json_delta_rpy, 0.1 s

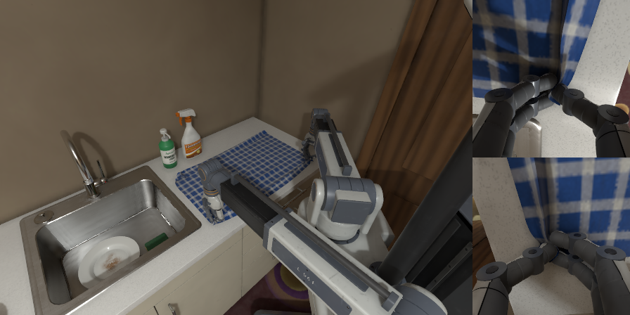R 18 -687 925, 1 0 -100, 67 -74 1, 0, tips 0 -3 140, 12 7 144, -12 6 144. L 455 -264 926, 0 -1 -100, -70 71 -1, 0, tips 0 9 144, 12 -2 145, -12 -3 145. Camera 323 340 1675, 6 -80 -60, -100 -7 -1

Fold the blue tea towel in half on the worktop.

{"right": {"position": {"x": -0.2, "y": -0.3, "z": 7.8}, "rotation": {"roll": -0.3, "pitch": 0.1, "yaw": 0.0}}, "left": {"position": {"x": -0.6, "y": -0.6, "z": 8.0}, "rotation": {"roll": -0.2, "pitch": -0.1, "yaw": 0.0}}}
